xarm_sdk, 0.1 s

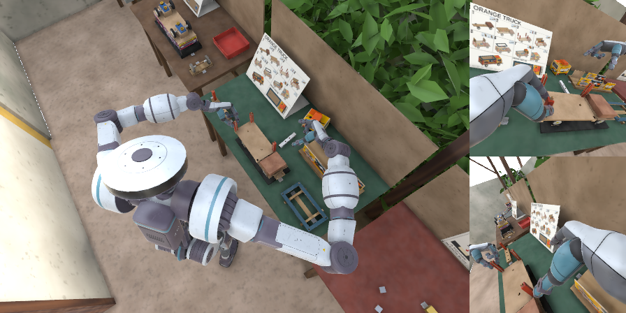R 568 -397 240, 0 76 -64, 100 0 1, 79, tips 21 -10 153, 22 125 154, 8 54 93. L 587 -46 147, -41 -64 -65, -84 55 -1, 1, tips 21 -42 153, 24 -73 155, 9 -56 78. Base. Camera -184 -426 1574, 37 20 -91, 30 -95 -9
right.set_servo_cartesian([567.6, -397.1, 239.7, 179.5, -49.9, 90.3])
right.set_gripper_position(567)
right.move_thumb(21.1, -10.0, 152.8)
right.move_index(21.7, 125.3, 154.2)
right.move_middle(8.5, 54.2, 92.7)
left.set_servo_cartesian([587.3, -45.9, 146.9, -179.1, -49.6, -123.8])
left.set_gripper_position(10)
left.move_thumb(21.3, -42.4, 152.8)
left.move_index(24.0, -72.7, 154.8)
left.move_middle(8.6, -55.6, 78.5)
base.move(0.0, 0.0, 0.0)

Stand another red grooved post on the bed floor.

right.set_gripper_position(569)
right.move_index(21.6, 125.6, 154.1)
right.move_middle(8.5, 54.2, 92.8)
left.set_servo_cartesian([587.3, -45.9, 144.9, -179.2, -49.6, -123.8])
left.set_gripper_position(2)
left.move_thumb(24.3, -58.4, 147.7)
left.move_index(26.3, -57.5, 149.7)
left.move_middle(8.6, -55.6, 78.4)
